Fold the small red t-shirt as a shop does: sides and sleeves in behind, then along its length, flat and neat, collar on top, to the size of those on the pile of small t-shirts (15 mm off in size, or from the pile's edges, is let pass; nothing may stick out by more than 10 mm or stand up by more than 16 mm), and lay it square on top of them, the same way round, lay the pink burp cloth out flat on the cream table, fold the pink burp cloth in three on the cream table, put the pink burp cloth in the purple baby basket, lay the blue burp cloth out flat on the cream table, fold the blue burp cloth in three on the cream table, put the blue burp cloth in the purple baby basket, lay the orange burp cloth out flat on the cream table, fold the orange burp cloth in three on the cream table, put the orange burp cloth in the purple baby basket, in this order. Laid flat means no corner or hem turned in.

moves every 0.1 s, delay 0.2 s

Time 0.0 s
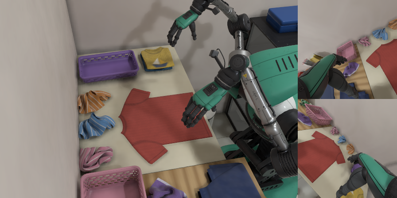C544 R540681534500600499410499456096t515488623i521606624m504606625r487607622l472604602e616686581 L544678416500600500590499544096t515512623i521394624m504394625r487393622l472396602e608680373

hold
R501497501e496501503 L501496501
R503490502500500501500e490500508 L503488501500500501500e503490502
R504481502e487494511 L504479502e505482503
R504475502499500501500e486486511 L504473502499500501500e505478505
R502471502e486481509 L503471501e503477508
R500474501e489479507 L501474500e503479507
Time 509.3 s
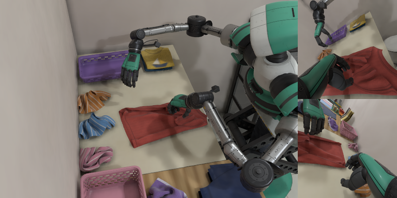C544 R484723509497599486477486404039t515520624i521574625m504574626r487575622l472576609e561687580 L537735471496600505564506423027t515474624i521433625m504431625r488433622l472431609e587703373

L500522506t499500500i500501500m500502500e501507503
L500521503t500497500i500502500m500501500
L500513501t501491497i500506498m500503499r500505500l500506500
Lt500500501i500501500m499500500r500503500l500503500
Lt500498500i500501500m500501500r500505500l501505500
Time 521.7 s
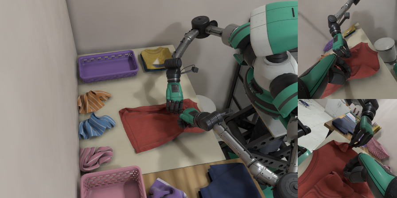C544 R536744482501599487508487401000t515543624i521555626m504552626r488551622l473552609e569693586 L545735452493599515545517412000t515454622i522445625m504445624r488449622l472447609e609698357

R502500494496496499500t502519492i499490495m501494497
R502500494497497499500t503521491i499488495m500494497
R502500495498498500500t503521491i499487495m500494497
R501500497t503520491
R501500499499499500500t502516493i499488495m501495497
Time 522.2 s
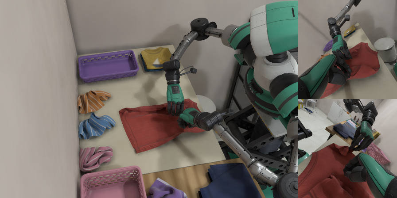C544 R537744478503598481515480403000t515546623i521554626m504550625r487551622l473552609e568695585 L545735452493599515545517412000t515454622i522445625m504445624r488449622l472447609e609698357

Rt502513494i499489496m501496498
R500499500t502514494
Rt502516493i499488495m500495497
Rt502516493i499488495
Rt502515493
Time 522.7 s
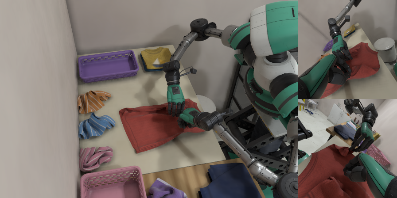C544 R537744478504598479517479404000t515547623i521554626m504550625r487551622l473552609e568695584 L545735452493599515545517412000t515454622i522445625m504445624r488449622l472447609e609698357

Rt503516492
Rt503517492
Rt503518492i499487495m501495498
hold
R501496503502499500500t502515494i498489496
R502491506503497501500i498489495
R502488509504496501500t502511495i498491496m500497498r500501500l500501500
R502489510505495501500t501504498i499493498m500499499
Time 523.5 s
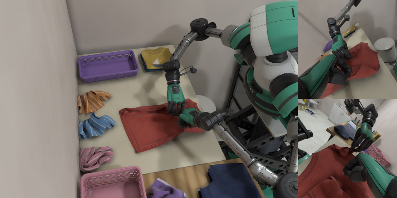C544 R537743478504598481518481403000t515548623i522554626m504550625r487551622l473552609e568695584 L545735452493599515545517412000t515454622i522445625m504445624r488449622l472447609e609698357

R502490511506495501500t500492501i499501500m500505500r500505500l500505500
R502492512506495501500t500491501i500501499m500506500r500505500l500506500
R502495515505496501500i500502499
R502498518504497500500r500502500
R502501521502498500500
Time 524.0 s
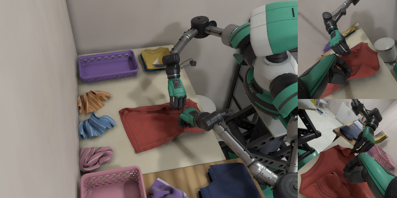C544 R538738485502600490526490404000t515540624i521555625m504555625r487555622l473558609e568692585 L545735452493599515545517412000t515454622i522445625m504445624r488449622l472447609e609698357

R502504523
R502507520
R502509514
R503513507
R503517502
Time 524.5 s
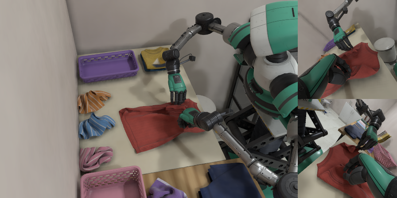C544 R539740495502600493528492404003t515538624i521556625m504556625r487557622l473559609e574689590 L545735452493599515545517412000t515454622i522445625m504445624r488449622l472447609e609698357

R502514495
R502506489e492502495
R503501485
R503500484
R503502486 L500499500500500501500
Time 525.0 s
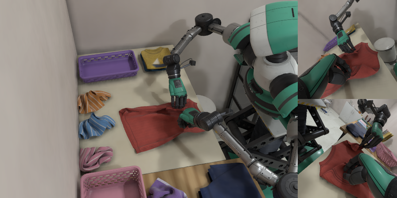C544 R540746493502600493528493404003t515538624i521556625m504556625r487557622l473559609e574691590 L545735452493599515545517412000t515454622i522445625m504445624r488449622l472447609e609698357

R503505488
R502505492
hold
hold
hold
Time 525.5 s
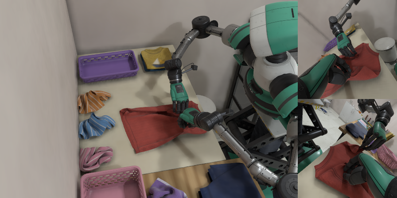C544 R542747487502600493529493404003t515538624i521556625m504556625r487557622l473559609e570693587 L545735452492598515545517412000t515454622i522445625m504445624r488449622l472447609e609699356

hold
hold
hold
R500501500
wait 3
R500501500
R500502500m501500501
hold
hold
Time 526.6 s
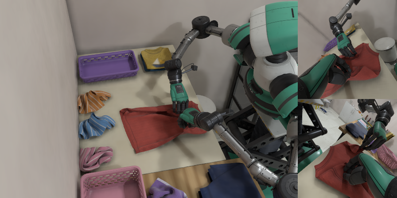C544 R542747487502600493528493404003t515538624i521556625m504556625r487556622l473559609e570693587 L545735452492598515545517412000t515454622i522445625m504445624r488449622l472447609e609699356

R500502500t500499500i500500501m500501501
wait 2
Rm499502501
hold
R500501500t500497501i499503500m499505501r500503500l500502500
R499491500t501495501i499505500m500507501r500505500l500503500
R498479500t501496501m500506501r500504500l500502500
R495474499t500495500i500506500m500507500r500505500l500505500
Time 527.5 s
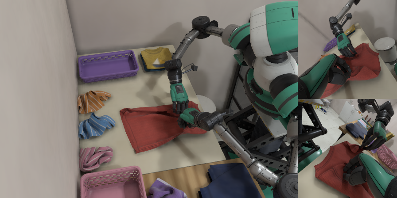C544 R542748487502600493528492404004t515537624i521556626m504556625r488557621l473559609e570693587 L545735452492598515545517412000t515454622i522445625m504445624r488449622l472447609e609699356

R492476498498500500500t500499499i501501499m500500499r500501500l500501500
R486479495496501499500t500496499i501504499m500503499r500504500l500505500
R479481492495502498500t500499500i500501500m500500499r500501500l500502500
R470481487494502498500t500495500i500506500m500505500r500505500l500506500e484500486
R464482484494502499500i500503500m500503500r500503500l500503500e480501481
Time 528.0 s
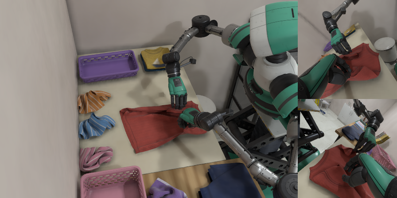C544 R538736486503599490528490404016t515532624i521562625m504563625r487563621l473564609e568691586 L545735452492598515545517412000t515454622i522445625m504445624r488449622l472447609e609699356

R461485480493502499500t500494500i500506500m500506500r500506500l500506500e478504476
R460489478493502498500t500497500i500502500m500502500r500502500l500502500e477506473
R462492477493501499500t500495500i500505500m500505500r500505500l500505500
R466496478494501499500t500497500i500502500m500502500r500502500l500502500
R471498477494501499500t500496500i500504500m500503500r500504500l500504500
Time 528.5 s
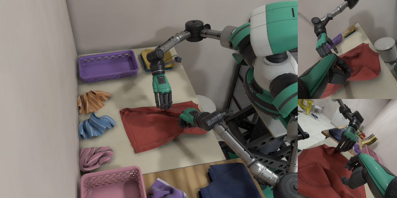C544 R519728476506598479524478405029t515525624i521569625m504569625r487569621l473571609e558693575 L545735452492598515545517412000t515454622i522445625m504445624r488449622l472447609e609698356

R476500476494501499500m500502500
R480501475494501500500t500498500m500502500
R483501475495501500500t500498500i500502500m500502500r500502500l500502500
R485501475496500499500
R487500477496500500500
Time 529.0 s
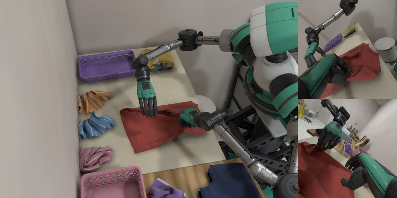C544 R504727463508595469522468408037t515521624i521573625m504573625r487573622l473575609e550697560 L545735452492598515545517412000t515454622i522445625m504445624r488449622l472447609e609698356

R492500486
hold
hold
hold
hold
